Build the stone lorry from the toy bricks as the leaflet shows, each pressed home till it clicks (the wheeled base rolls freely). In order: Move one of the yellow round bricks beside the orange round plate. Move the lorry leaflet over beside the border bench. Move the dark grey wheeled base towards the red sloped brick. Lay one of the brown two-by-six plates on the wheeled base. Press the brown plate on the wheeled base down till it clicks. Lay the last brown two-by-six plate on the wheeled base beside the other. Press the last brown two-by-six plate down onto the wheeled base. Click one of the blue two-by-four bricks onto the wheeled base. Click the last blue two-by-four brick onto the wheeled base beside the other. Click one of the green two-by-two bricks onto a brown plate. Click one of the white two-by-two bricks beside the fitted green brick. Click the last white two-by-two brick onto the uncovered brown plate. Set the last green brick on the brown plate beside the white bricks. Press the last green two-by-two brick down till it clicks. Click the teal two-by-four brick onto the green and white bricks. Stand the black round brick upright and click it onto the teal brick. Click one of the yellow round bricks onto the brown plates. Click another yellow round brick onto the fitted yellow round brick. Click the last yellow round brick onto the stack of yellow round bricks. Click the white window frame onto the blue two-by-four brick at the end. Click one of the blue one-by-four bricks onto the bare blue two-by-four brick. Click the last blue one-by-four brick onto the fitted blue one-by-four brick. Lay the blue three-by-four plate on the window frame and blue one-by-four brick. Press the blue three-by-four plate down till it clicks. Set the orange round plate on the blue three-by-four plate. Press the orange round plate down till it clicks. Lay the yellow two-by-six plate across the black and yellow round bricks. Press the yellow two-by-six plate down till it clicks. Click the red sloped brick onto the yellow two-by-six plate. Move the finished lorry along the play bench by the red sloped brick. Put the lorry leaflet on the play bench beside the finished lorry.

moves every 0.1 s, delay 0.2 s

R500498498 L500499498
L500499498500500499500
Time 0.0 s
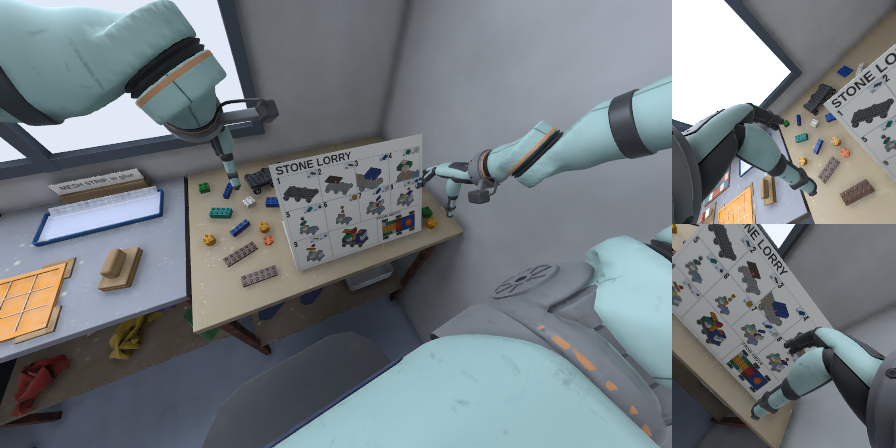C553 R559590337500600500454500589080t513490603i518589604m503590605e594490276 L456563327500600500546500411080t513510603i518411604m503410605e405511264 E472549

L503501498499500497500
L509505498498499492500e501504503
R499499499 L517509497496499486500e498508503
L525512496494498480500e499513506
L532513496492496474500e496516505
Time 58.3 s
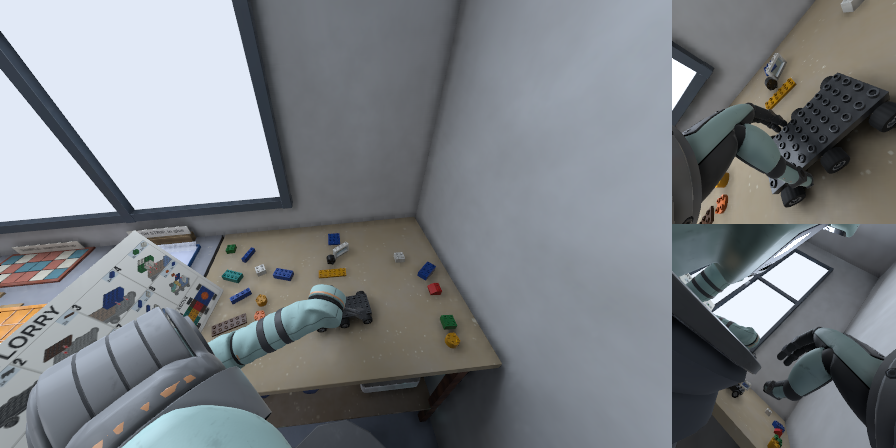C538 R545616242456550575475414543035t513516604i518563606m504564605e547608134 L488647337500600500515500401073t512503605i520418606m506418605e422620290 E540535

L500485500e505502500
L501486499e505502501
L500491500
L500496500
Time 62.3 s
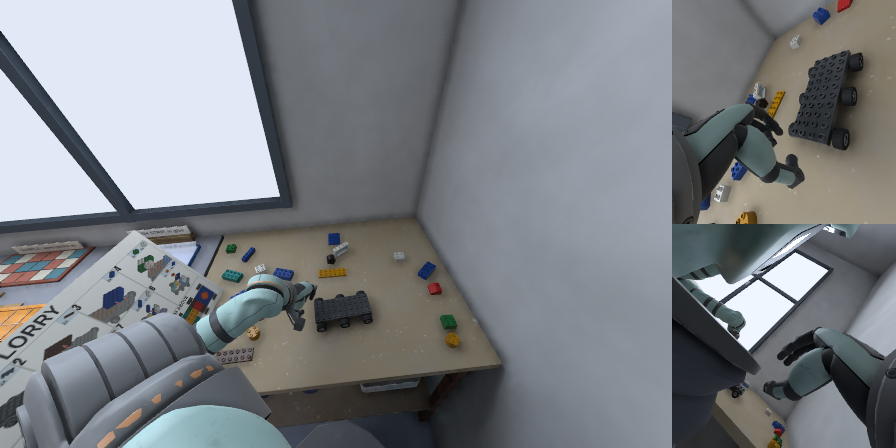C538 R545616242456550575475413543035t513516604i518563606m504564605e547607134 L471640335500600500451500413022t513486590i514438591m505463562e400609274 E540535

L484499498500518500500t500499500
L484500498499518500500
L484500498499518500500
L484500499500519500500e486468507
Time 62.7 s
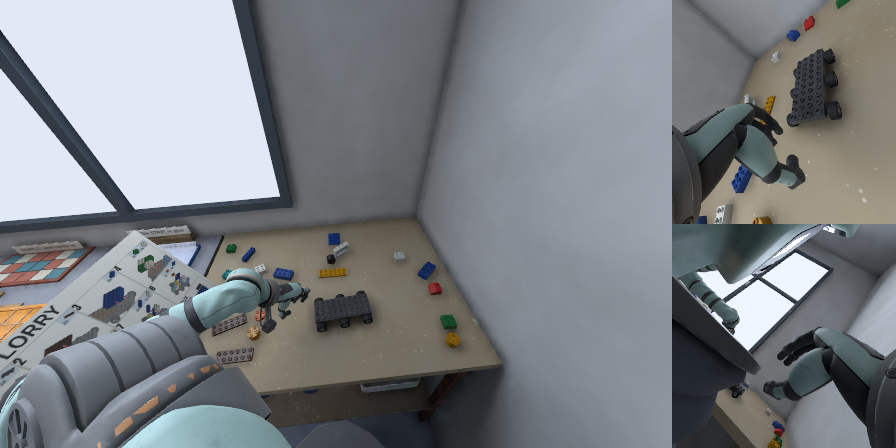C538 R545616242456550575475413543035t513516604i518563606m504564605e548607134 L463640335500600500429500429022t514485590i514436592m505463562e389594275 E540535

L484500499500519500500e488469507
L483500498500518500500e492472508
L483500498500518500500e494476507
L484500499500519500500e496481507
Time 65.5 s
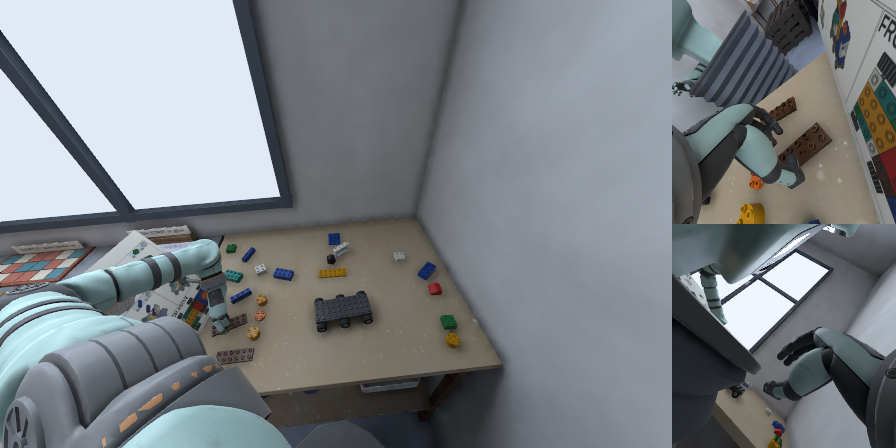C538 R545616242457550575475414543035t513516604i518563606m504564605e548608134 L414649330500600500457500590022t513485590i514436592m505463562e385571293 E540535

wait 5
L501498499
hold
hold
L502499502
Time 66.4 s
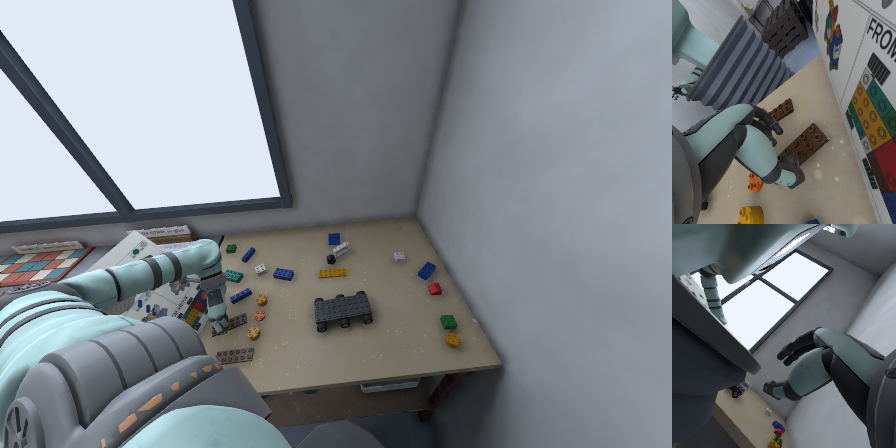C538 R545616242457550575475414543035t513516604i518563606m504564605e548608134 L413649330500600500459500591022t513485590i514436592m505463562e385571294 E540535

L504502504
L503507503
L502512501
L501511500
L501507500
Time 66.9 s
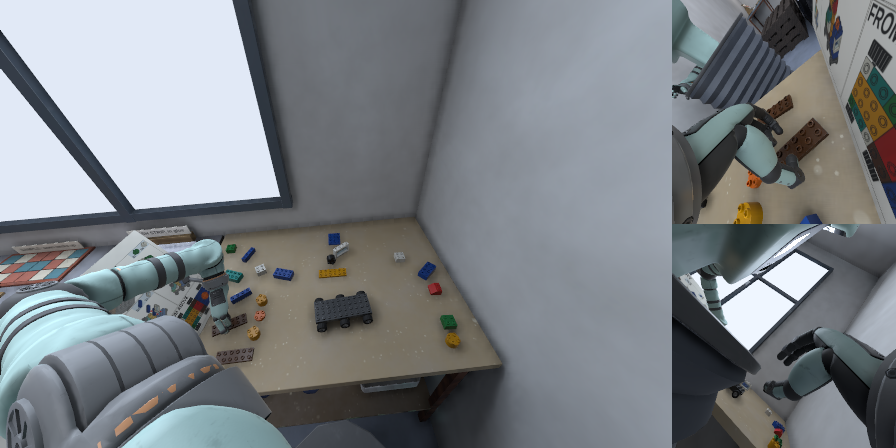C538 R545616242457550575475414543035t513516604i518563606m504564605e548608134 L414650331500600500459500591022t513485590i514436592m505463562e386573295 E540535

L501502500
hold
hold
Lt500496501i500505500
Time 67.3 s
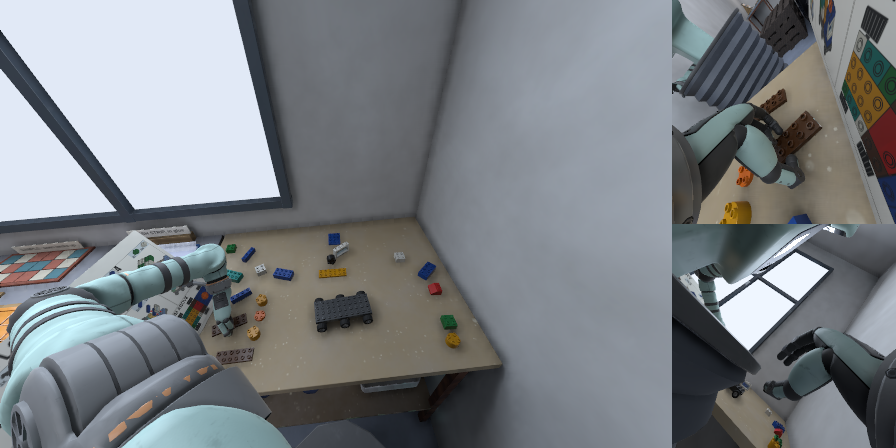C538 R545616242457550575475414543035t513516604i518563606m504564605e548608134 L414655331500600500459501591022t513485590i514436592m505463562e387576295 E540535

hold
Lt501496500i501505500
Lt501497500
Lt500500499i500502499m500500499
Lt500498499i500504498m500500497
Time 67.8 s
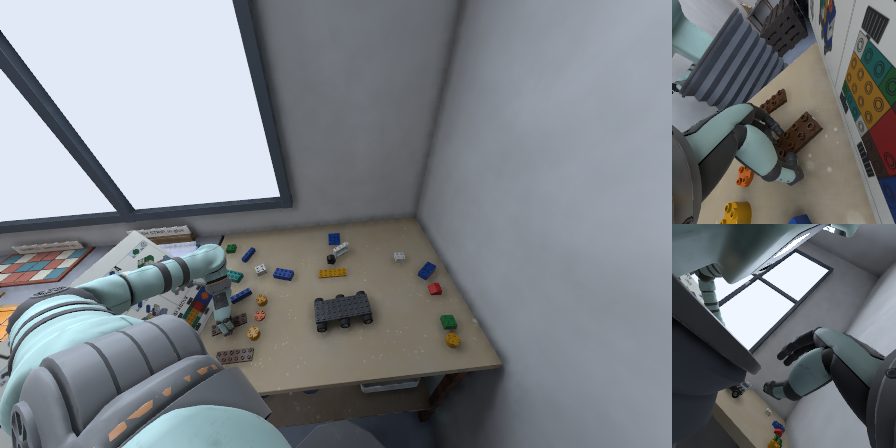C538 R545616242457550575475414543035t513516604i518563606m504564605e548608134 L414655331500600500459500591017t514482591i514440592m505463562e387576295 E540535

hold
Lt500496499i501504499m500500497
Lm500500497
hold
Li500505499m500500497
L500498499
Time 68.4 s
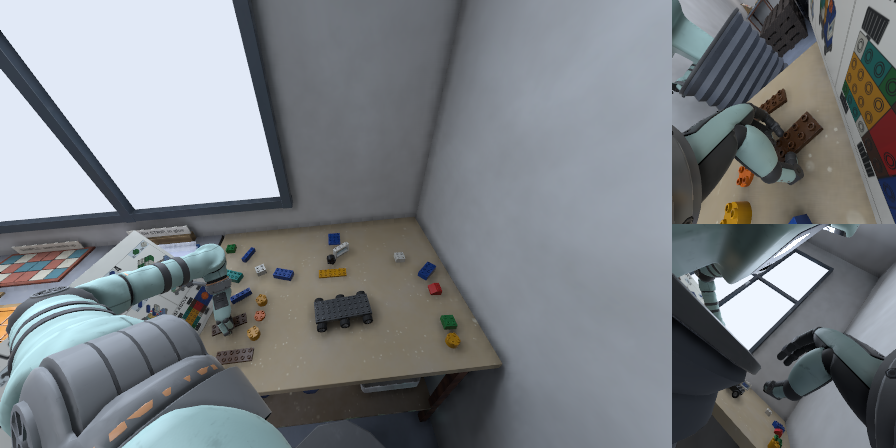C538 R545616242457550575475414543035t513516604i518563606m504564605e548608134 L414655331500600500459500591016t514481591i514442591m505463559e387576295 E540535

L500495499
L501490500m500499498
L502484500
L512482501500501500500
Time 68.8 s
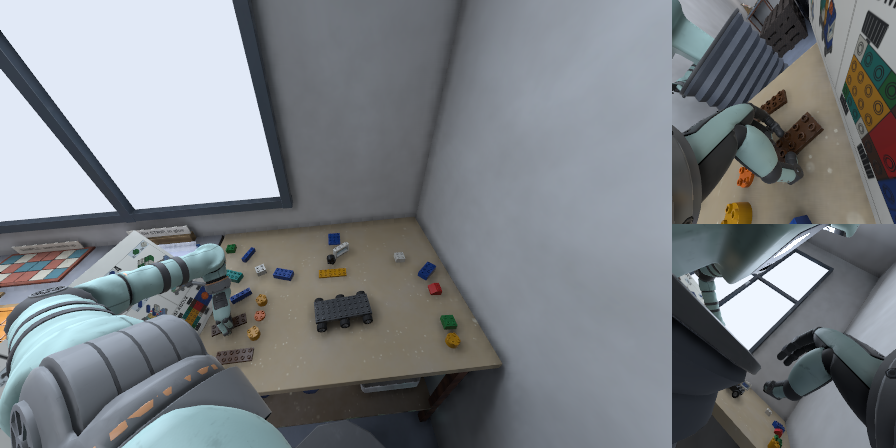C538 R545616242457550575475414543035t513516604i518563606m504564605e548608134 L414654331500600500459500591016t514481591i514442592m505463556e387576295 E540535

L527483503500503500500
L540485505500504500500
L546487506500505500500
L549488506500505500500
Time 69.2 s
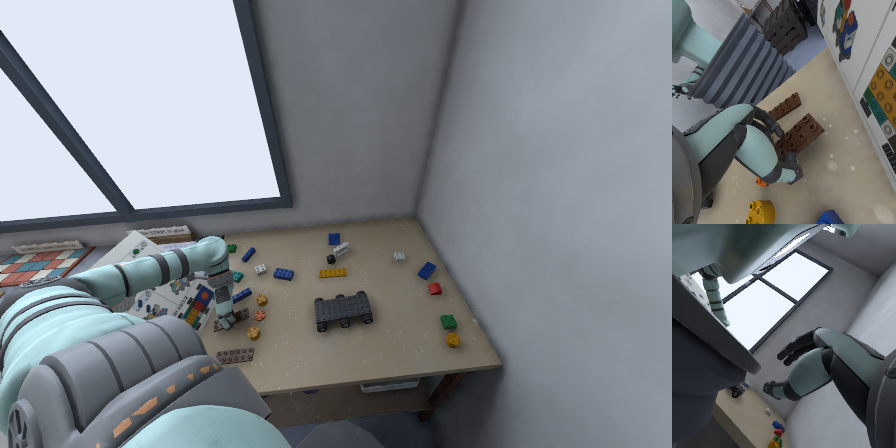C538 R545616242457550575475414543035t513516604i518563606m504564605e548608134 L420648332500600500461500592016t514481591i514442592m505462554e387571297 E540535

L550489506500505500500
L550491506500505499500
L550492507500505499500
L550494506500505499500
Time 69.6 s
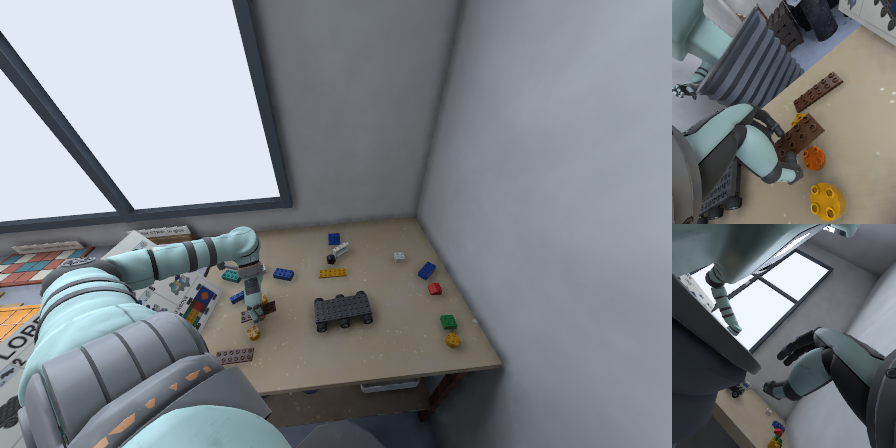C538 R545616242457550575475414543035t513516604i518563606m504564605e547608134 L440643334499600500468500595016t514481591i514442592m505462554e393572308 E540535

L550496506500504499500
L550498506500504500500
L551499506500505499500
L548499506500505499500
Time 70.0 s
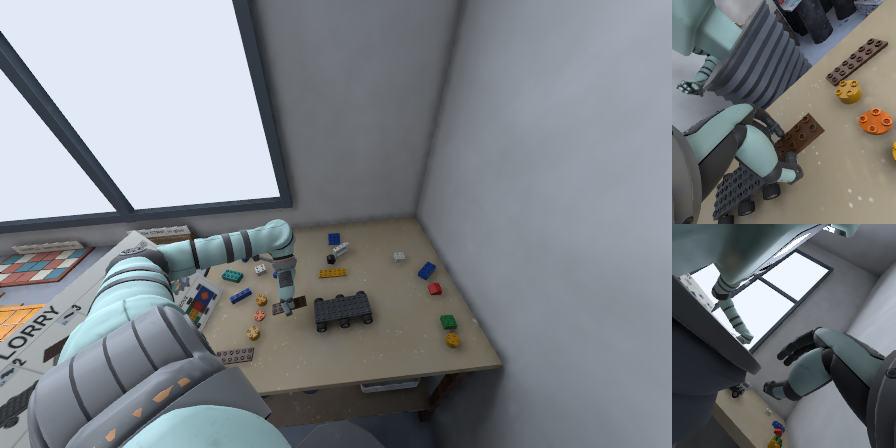C538 R545616242457550575475414543035t513516604i518563606m504564605e547607133 L462641337500600500475500597016t514481591i514442592m505462554e405579319 E540535

L543499505501504499500
L532501503501503499500
L517504501500502500500
L506504500
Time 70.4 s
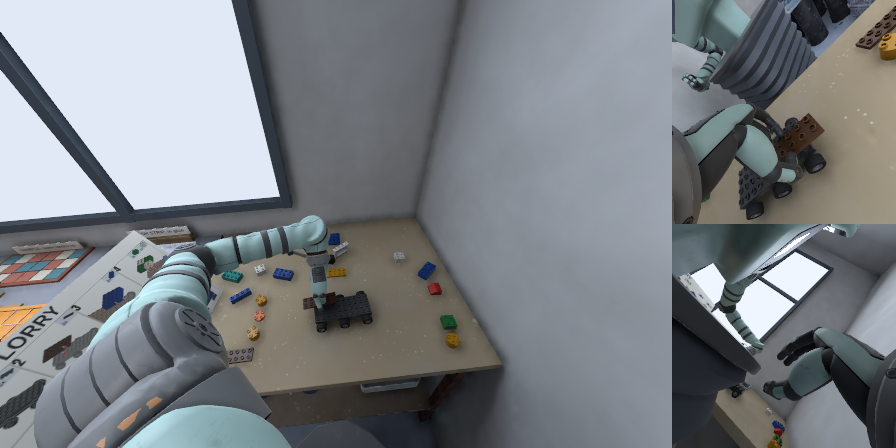C539 R545616242457550575475414543035t513516604i518563606m504564605e547607133 L483642340500600499482501598016t514481591i514442592m505462554e421586328 E540535

hold
L500499499
hold
hold
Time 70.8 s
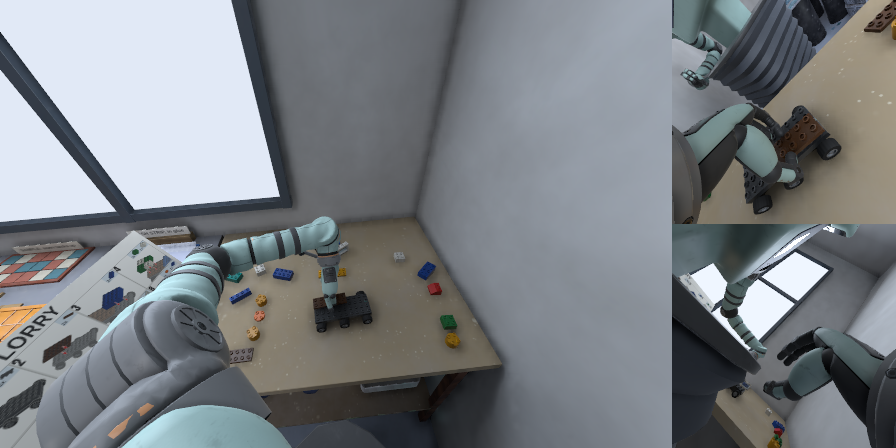C539 R545616242456550575475414543035t513516604i518563606m504564605e547607133 L487644341500600499484501599016t514481591i514442592m505462554e426588329 E540535

hold
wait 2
L498498499
hold
hold
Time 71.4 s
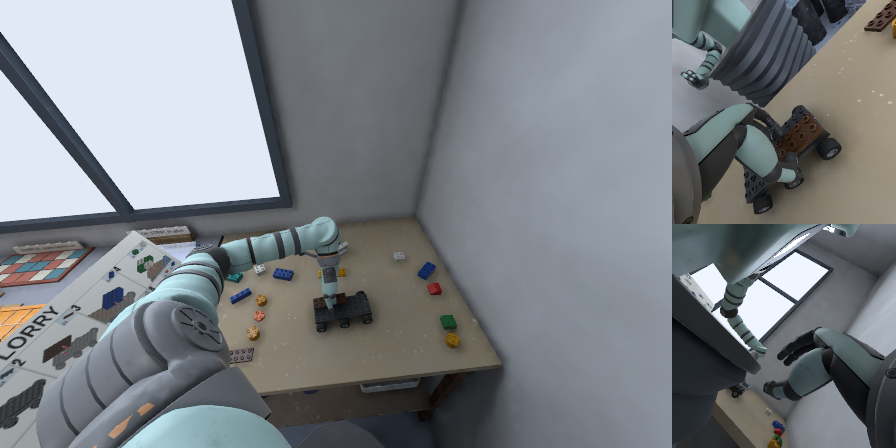C538 R545616242456550575475414543035t513516604i518563606m504564605e547607133 L488644341500600499484501599016t514481591i514442592m505462554e426588329 E540535

hold
L502500498500500502500
L504502497499500505500
hold
L501499498
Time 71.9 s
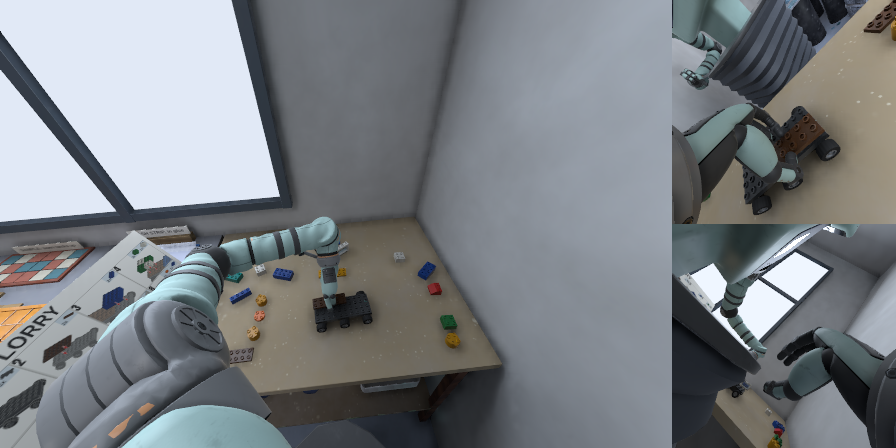C538 R545616242456550575475414543035t513516604i518563606m504564605e547607133 L487644340499600499484501599016t514481591i514442592m505462554e426588329 E540535

L500500498
L500502499
L500503499
L500502499
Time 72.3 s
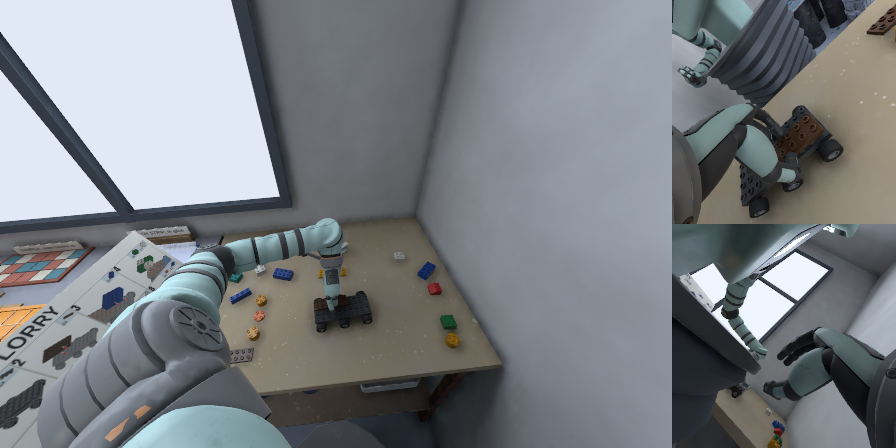C539 R545616242456550575475414543035t513516604i518563606m504564605e547607133 L488645340495600498484501599016t514481591i514442592m505462554e428589330 E540535

Le501505498
hold
hold
hold
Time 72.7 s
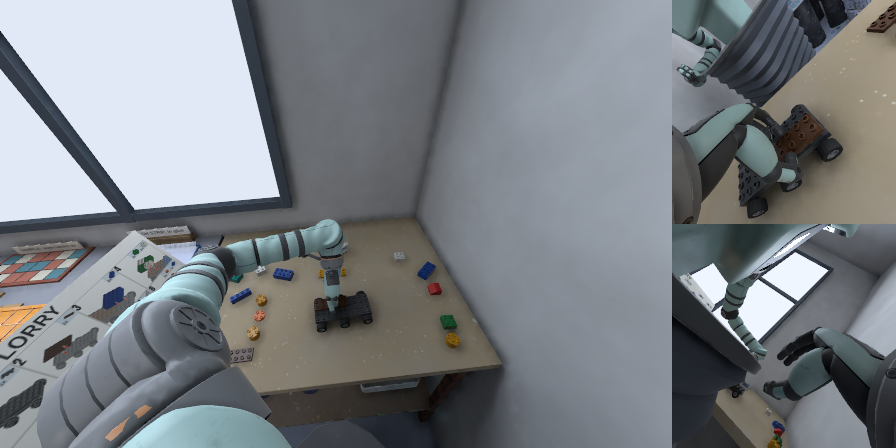C538 R545616242456550575475414543035t513516604i518563606m504564605e547608134 L488646340496600499484501599016t514481591i514442592m505462554e428590330 E540535

hold
L500500500
L500498500
L499498500500500499500
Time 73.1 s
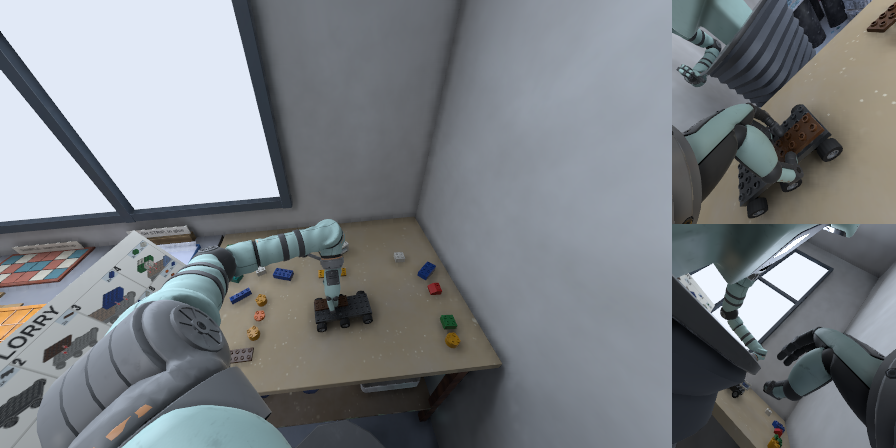C538 R545616242456550575475414543035t513516604i518563606m504564605e547607134 L488645340496600499484501599016t514481591i514442592m505462554e428590329 E540535

L500499499
L500500499
L500502499
hold
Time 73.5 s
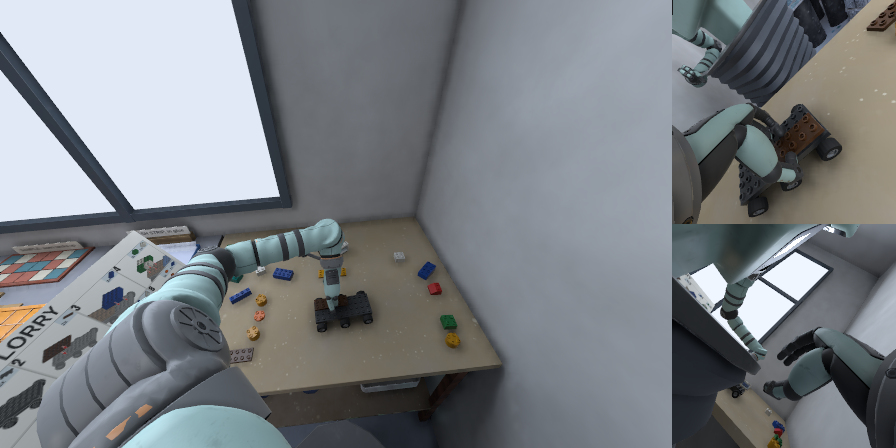C539 R545616242456550575475414543035t513516604i518563606m504564605e547607133 L488645340496600498484501599016t514481591i514442592m505462554e428590329 E540535

hold
hold
hold
hold
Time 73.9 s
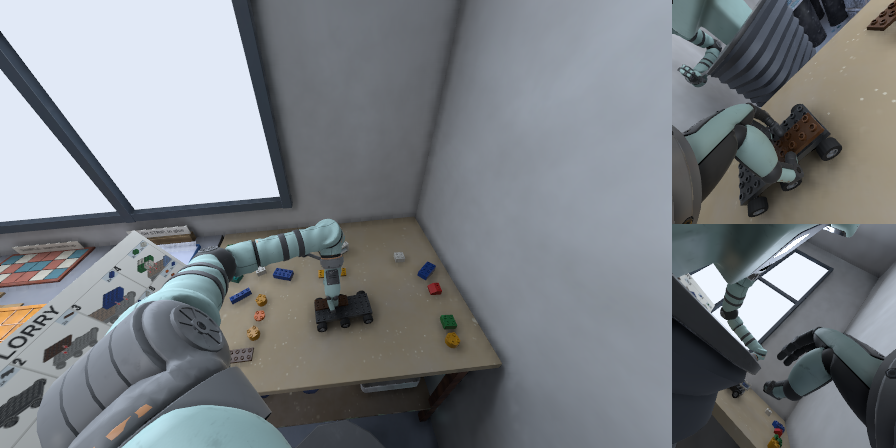C538 R545616242456550575475414543035t513516604i518563606m504564605e547607134 L488645340497600499484501599016t514481591i514442592m505462554e428590329 E540535

L499500499
L499499499
L500498499
hold
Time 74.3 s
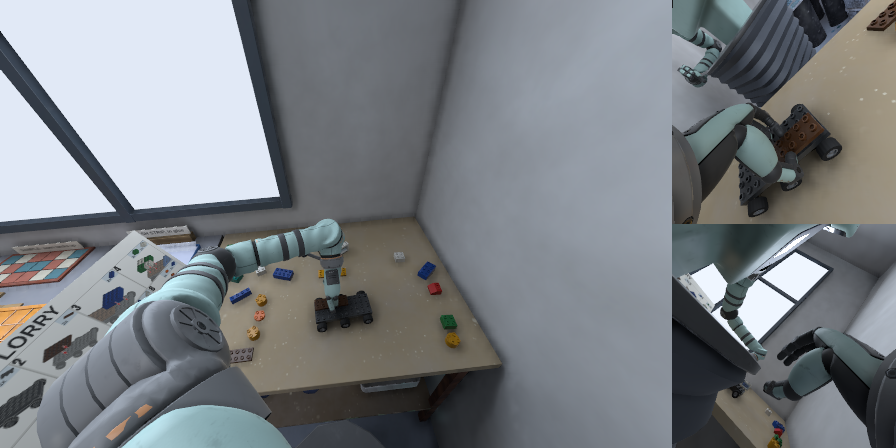C538 R545616242456550575475414543035t513516604i518563606m504564605e547607134 L488645340497600499484501599016t514481591i514442592m505462554e428590329 E540535

hold
L500499499
L500500499
L500501499
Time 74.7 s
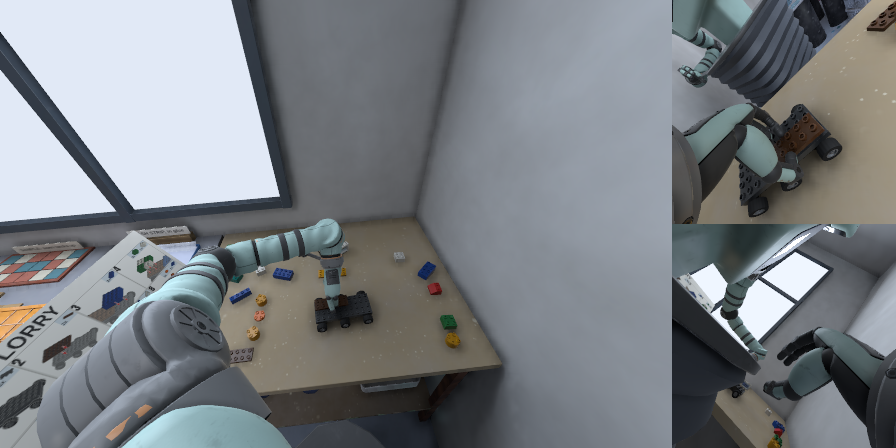C539 R545616242456550575475414543035t513516604i518563606m504564605e547607133 L488645340496600498484501599016t514481591i514442592m505462554e428590329 E540535

hold
hold
hold
hold
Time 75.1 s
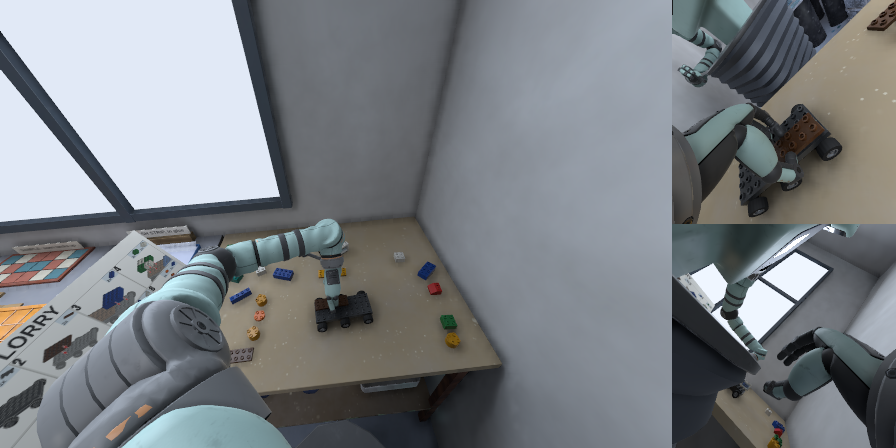C538 R545616242456550575475414543035t513516604i518563606m504564605e547607134 L489645340496600499484501599016t514481591i514442592m505462554e428590329 E540535

hold
L500499499
L500498499
hold
hold
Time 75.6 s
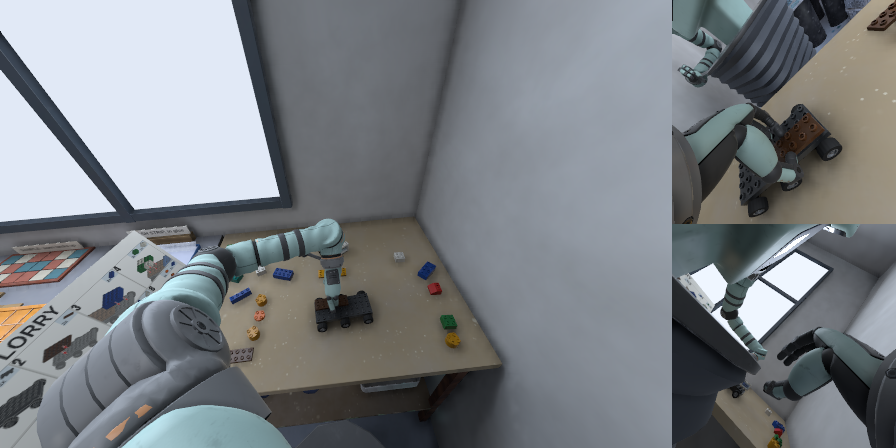C539 R545616242456550575475414543035t513516604i518563606m504564605e547607133 L489645340496600498484501599016t514481591i514442592m505462554e428590329 E540535

L500500498
L500501499
hold
L499501499
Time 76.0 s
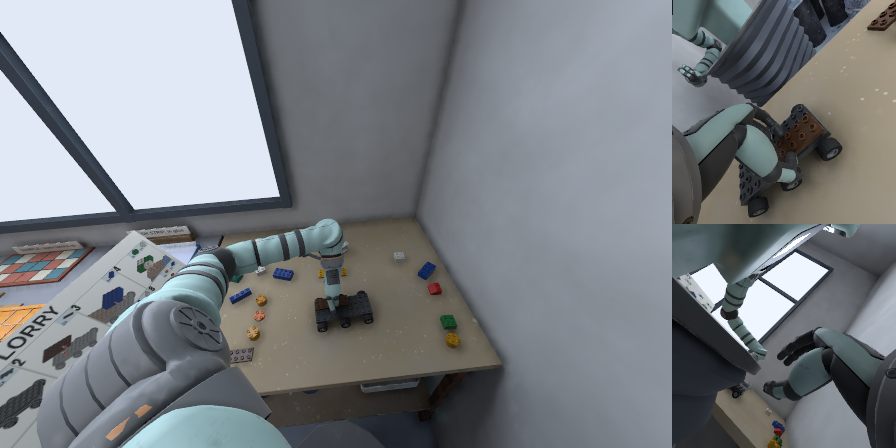C539 R545616242456550575475414543035t513516604i518563606m504564605e547607133 L489645340496600499484501599016t514481591i514442592m505462554e428590329 E540535

hold
hold
hold
L500500499
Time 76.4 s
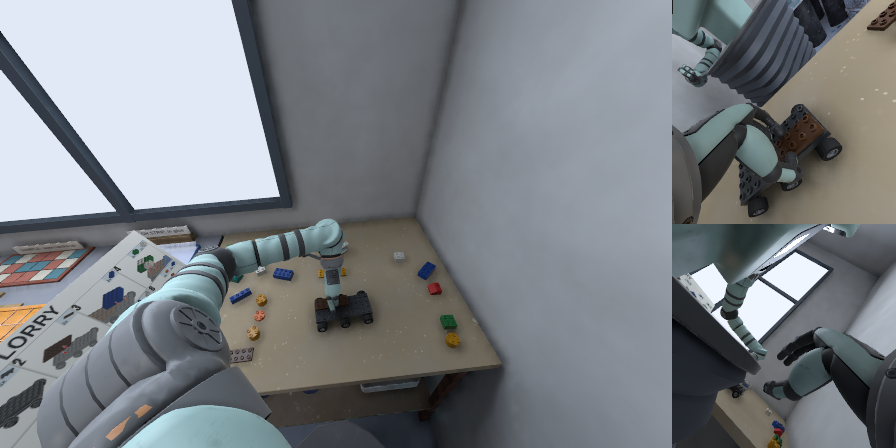C538 R545616242456550575475414543035t513516604i518563606m504564605e547607134 L489645340497600499484501599016t514481591i514442592m505462554e428590329 E540535

L500498499
L499497499
L498496500
L498497500
L499499499
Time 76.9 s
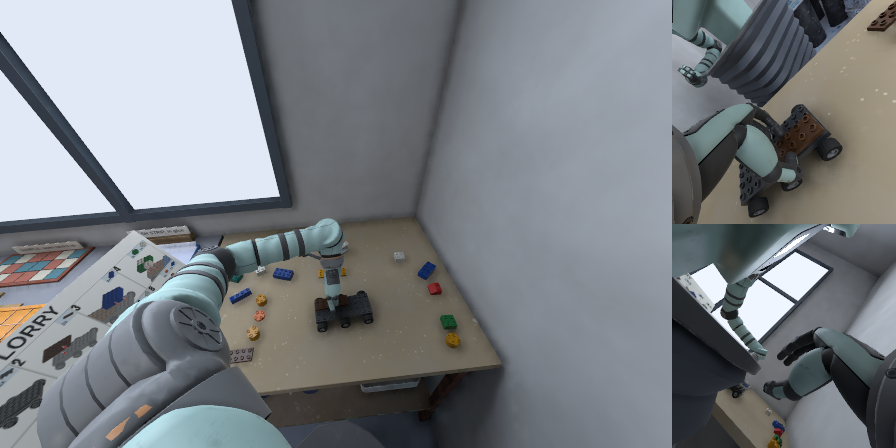C539 R545616242456550575475414543035t513516604i518563606m504564605e547607133 L488645340496600498484501599016t514481591i514442592m505462554e428589329 E540535

L500501499
L500501499
L500500499
hold
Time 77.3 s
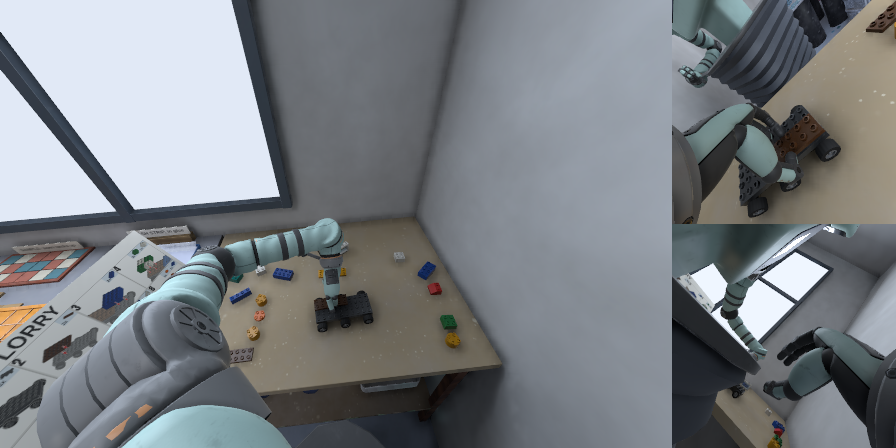C539 R545616242456550575475414543035t513516604i518563606m504564605e547607133 L488645340496600498484501599016t514481591i514442592m505462554e428589329 E540535

hold
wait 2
Lt500499500i501503499
Lt499500500i500501500
Lt500501500i500499500
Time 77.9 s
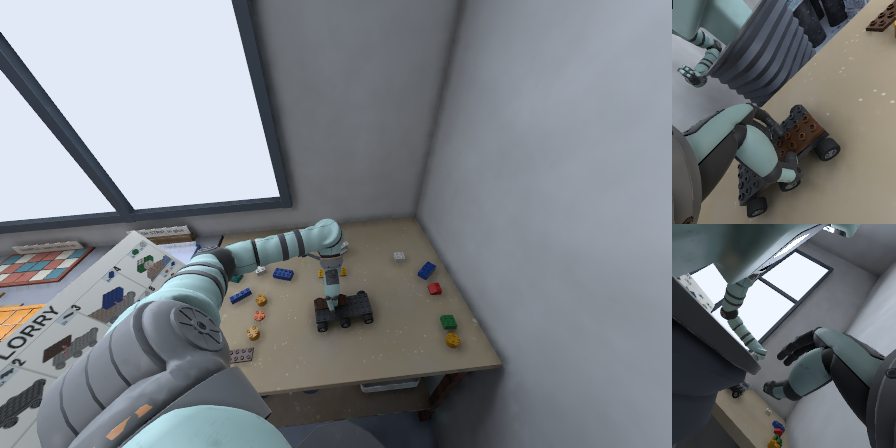C539 R545616242456550575475414543035t513516604i518563606m504564605e547607133 L488645340496600498484501599016t514481591i514442592m505462554e428590329 E540535

Lt500502500i500498500
Lt500503500i500497500
Lt500504500i500496500
Li499496500m500501503
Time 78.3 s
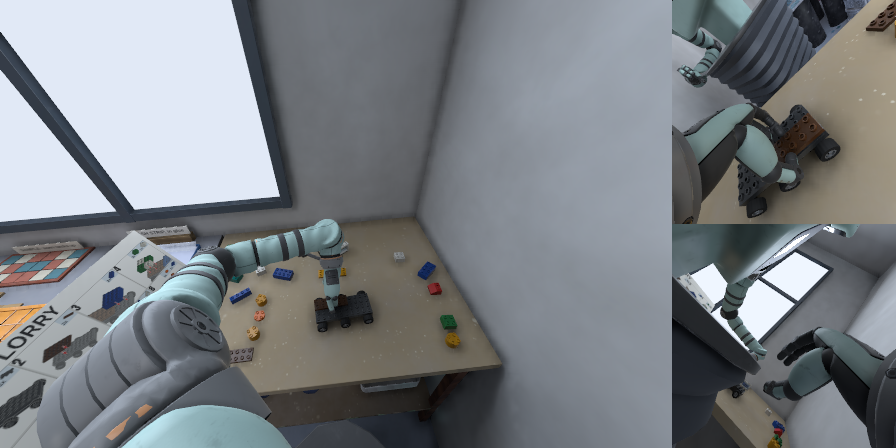C539 R545616242456550575475414543035t513516604i518563606m504564605e547607133 L488646340496600498484501599018t514483591i514440592m505462554e428590329 E540535

Lt500501500m500501505
Lm500501506
Lm500500505
L500496500
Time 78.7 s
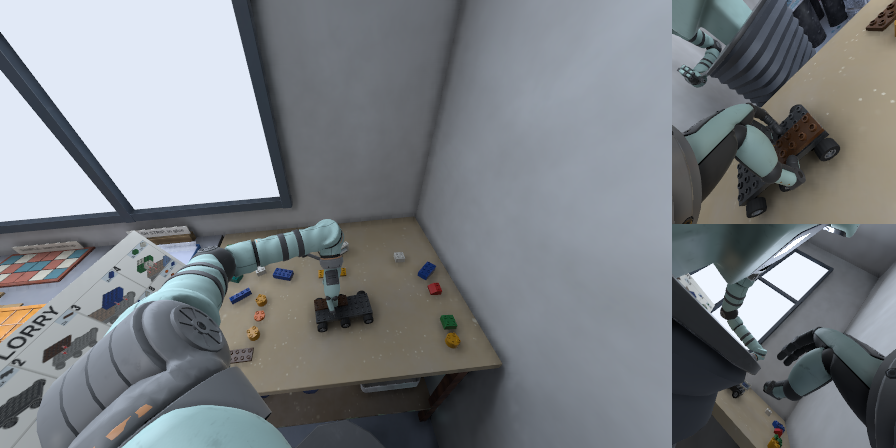C539 R545616242456550575475414543035t513516604i518563606m504564605e547607133 L488646340496600498484501599023t514486591i513436592m505463558e428590329 E540535

L501492500m500500502
L506488501500500499500
L515486503501500498500
L519487504502500498500
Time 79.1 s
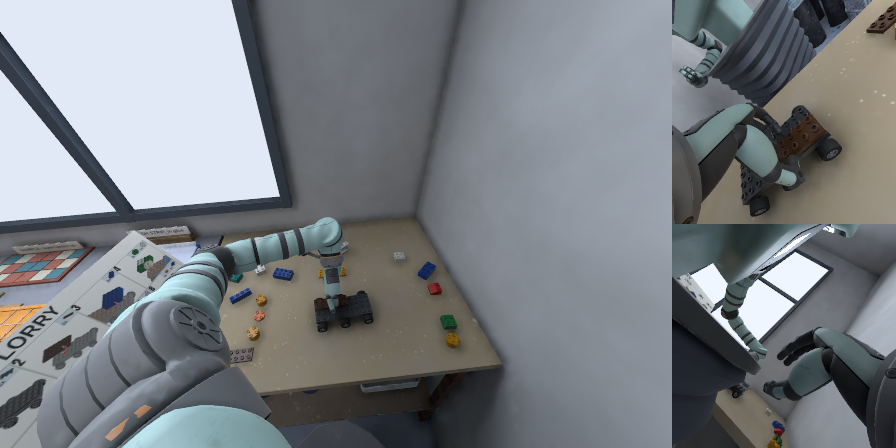C539 R545616242456550575475414543035t513516604i518563606m504564605e547607133 L488644340496600498484501599023t514485591i513436592m505463562e428589329 E540535

L516490503501500498500
L510493501
hold
hold
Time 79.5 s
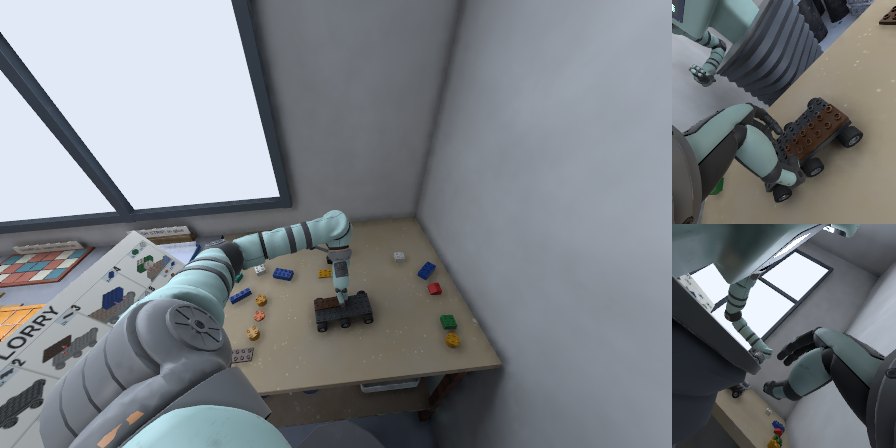C539 R545616242456550575475414543035t513516604i518563606m504564605e547607133 L496639342499600500484500599023t514485591i513436592m505464562e432588332 E540535

hold
Lt503498501i500498501m500500501
Lt521487503i500485505m500501513
Lt538470497i502465503m498476538
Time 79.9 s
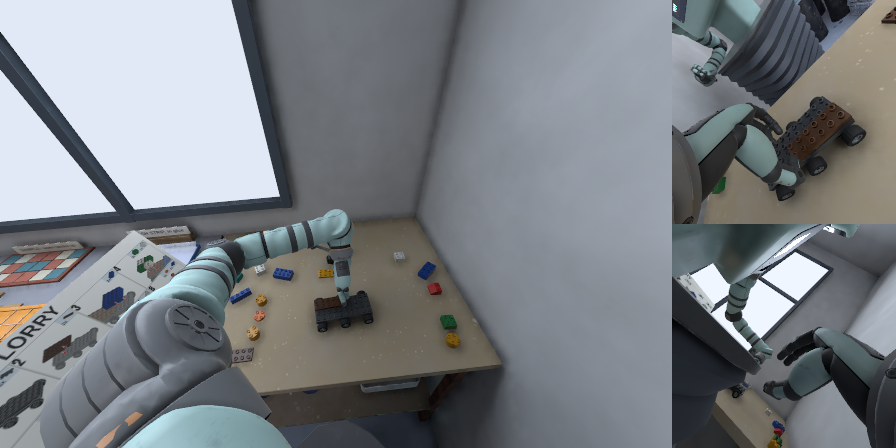C539 R545616242456550575475414543035t513516604i518563606m504564605e547607133 L496639342500600500484500599023t514485591i513436592m505464562e433588332 E540535

Lt540454485i504452492m498432537
Lt521446473i506462487m499414513
Lt498452471i507480489m501433489
Li506492493m501470484
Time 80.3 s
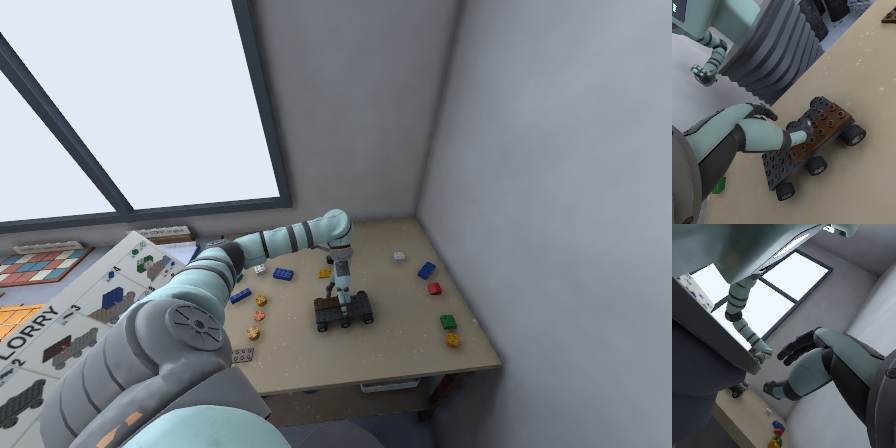C539 R545616242456550575475414543035t513516604i518563606m504564605e547607133 L496639342500600500484500599030t556452586i515394593m503424606e433588332 E540535

Lt490488492i503500500m500493494
Lt495504505i496518514m499516509
Lt494518511i492545524m499556512
Lt487530511i493567518m501580486
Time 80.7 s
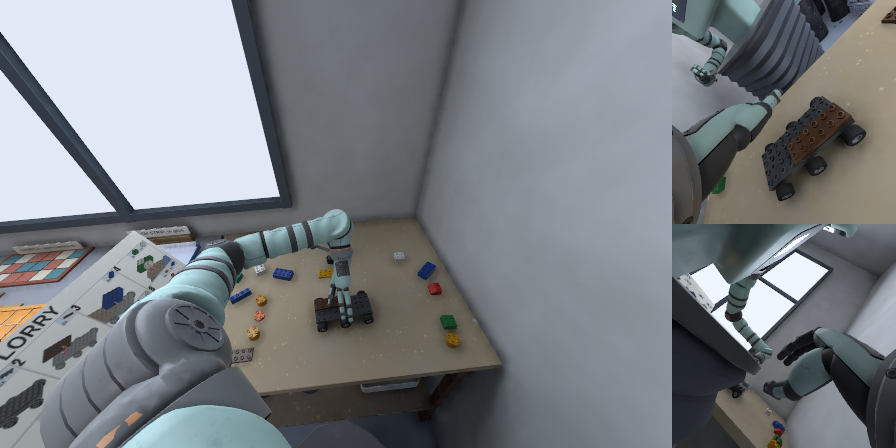C539 R545616242456550575475414543035t513516604i518563606m504564605e547607133 L496639342500600500484500599021t550414562i522383585m504377591e433588332 E540535

Lt476537503i498561506m502566464
Lt476532497i501537498m502532463
Lt483521495m501508481
Lt492509496i500504499m501502494
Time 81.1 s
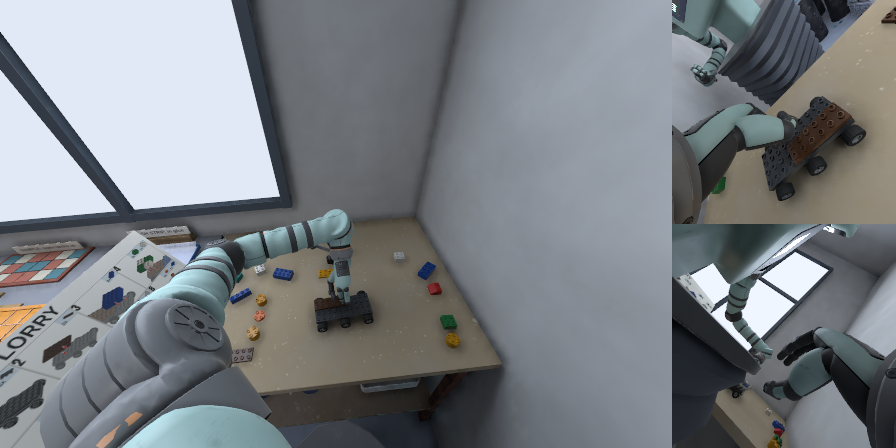C539 R545616242456550575475414543035t513516604i518563606m504564605e547607133 L496639342500600500484500599000t532446573i514451607m504460577e433588332 E540535

Lt497503498m500500496
L500499500t497503498i500502500
L499501500501500499500
L499503499m500500499
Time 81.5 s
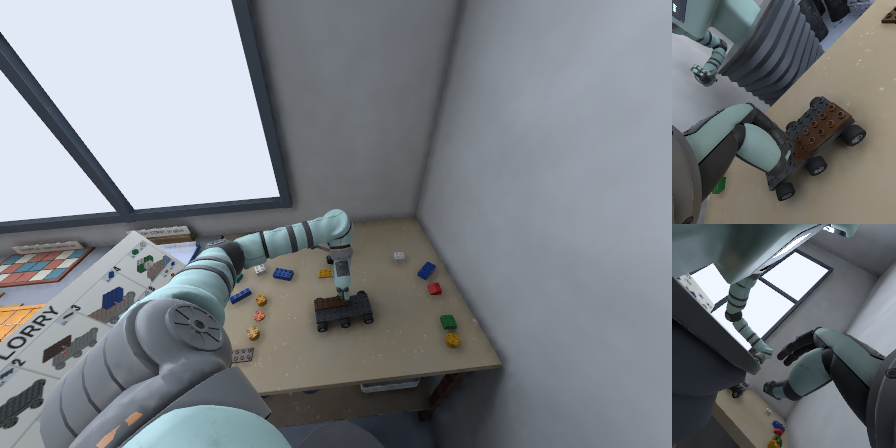C539 R545616242456550575475414543035t513516604i518563606m504564605e547607133 L496639342500600500484500599000t520461569i514459605m505463564e433588332 E540535

L500505498500500500500
L500505499
L500505499
L500506499
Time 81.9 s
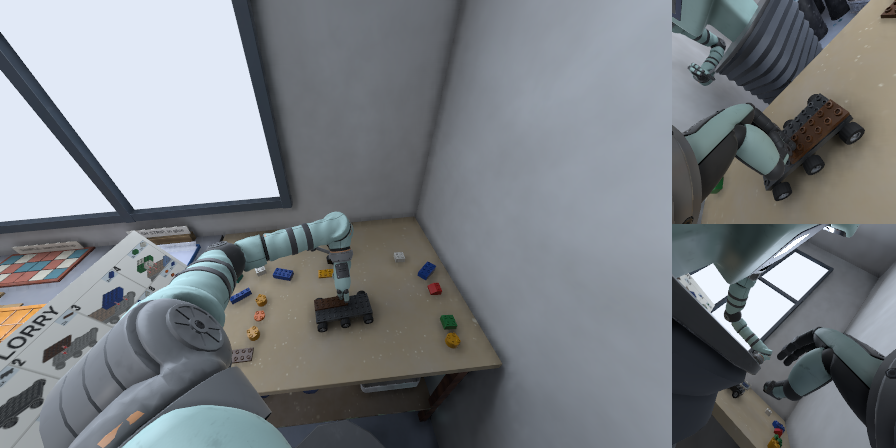C539 R545616242456550575475414543035t513516604i518563606m504564605e547607133 L496641342500600500484500599000t518463567i515461604m505463563e433589332 E540535

L499508500
L499510501i499498501
L498512501
L498513502
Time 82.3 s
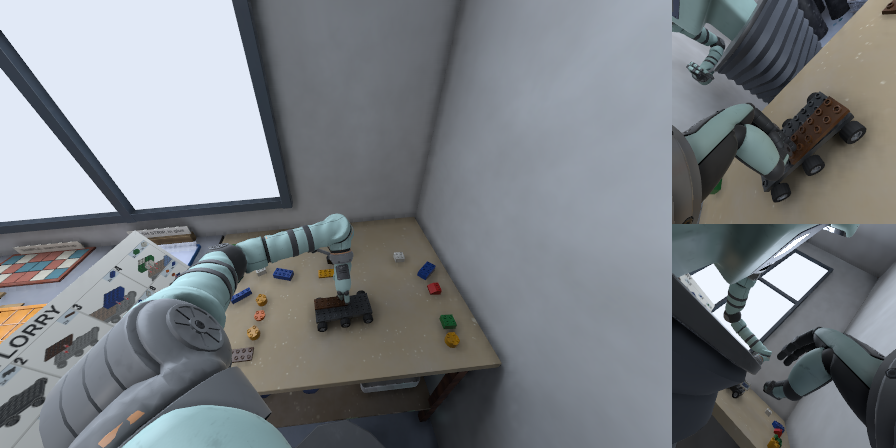C538 R545616242456550575475413543035t513516604i518563606m504564605e547608134 L496643343500600500484500599000t518463568i515463603m505463563e433590332 E540535

Li499494502
L498510505
L498507505i498491503
L498503504i498490504
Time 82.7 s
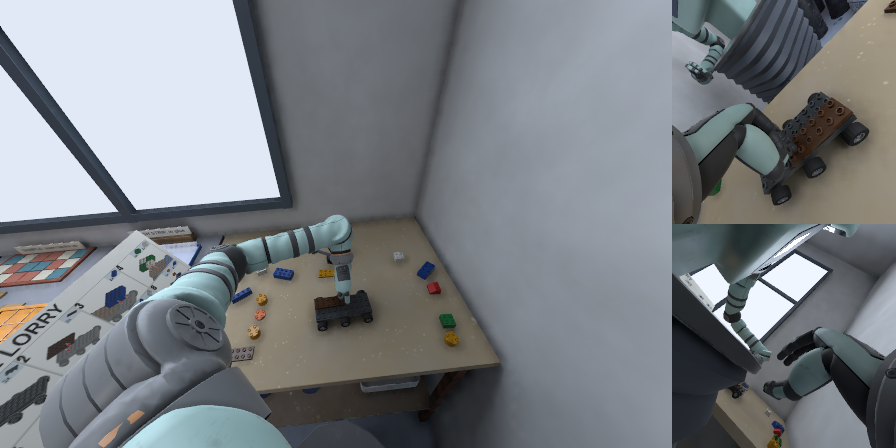C538 R545616243456550575475413543035t513516604i518563606m504564605e547608135 L497643343500600501484499599000t518463568i516466602m505463563e434590333 E540535

L498498503
L499494502i498492503
L500489499
L494488497i500501500
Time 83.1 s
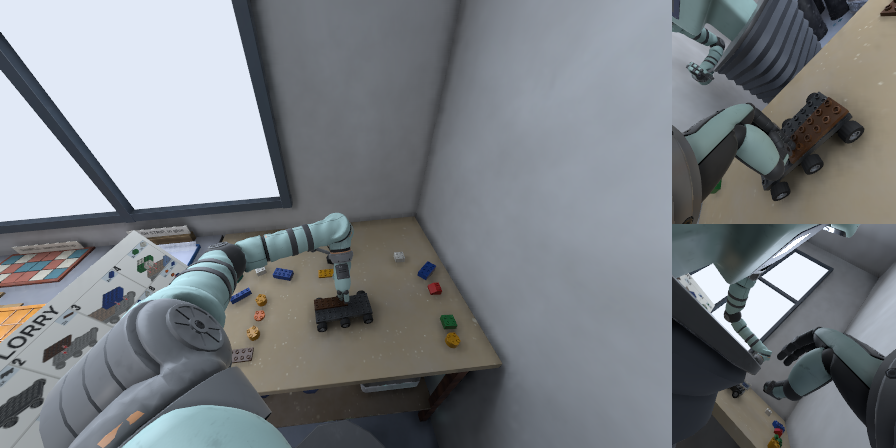C539 R545616242456550575475414543035t513516604i518563606m504564605e547607133 L496642342500600500484500599000t518463567i514458605m505463563e433589331 E540535

L482493495i501504499
L475499495e478498491
L473502495
L479502496
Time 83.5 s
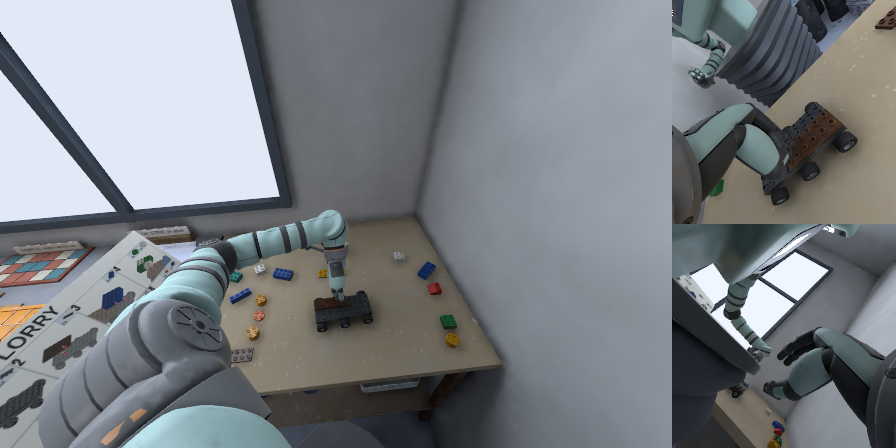C539 R545616242456550575475414543035t513516604i518563606m504564605e547607133 L492639342500600500484500599000t518463567i514457605m505463563e429587331 E540535

L490500498
L498500499
L500503499
L500505499
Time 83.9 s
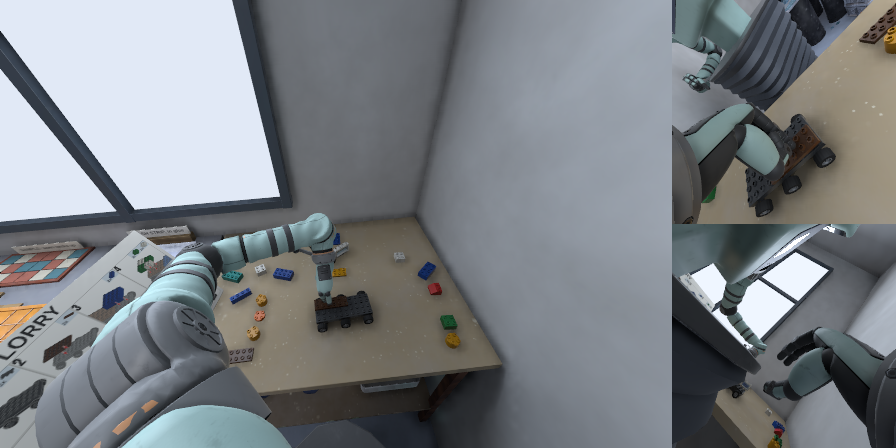C538 R545616242456550575475414543035t513516604i518563606m504564605e548608133 L484640340500600500484500599000t518463567i515459605m505463563e422586328 E540535

L500506499
L500506499
L499509500
L499511501
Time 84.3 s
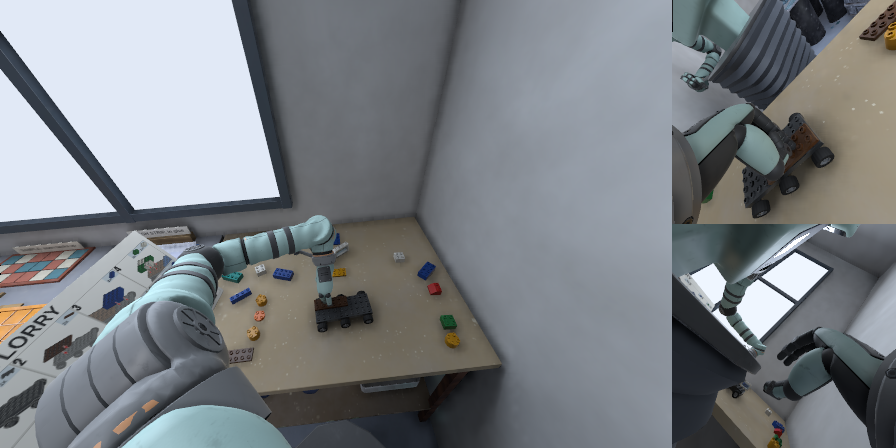C538 R545616242456550575475413543035t513516604i518563606m504564605e547608134 L484642340500600500484500599000t518463567i515461604m505463563e423587328 E540535

L499513502i499497501
L498513502
hold
L498510504
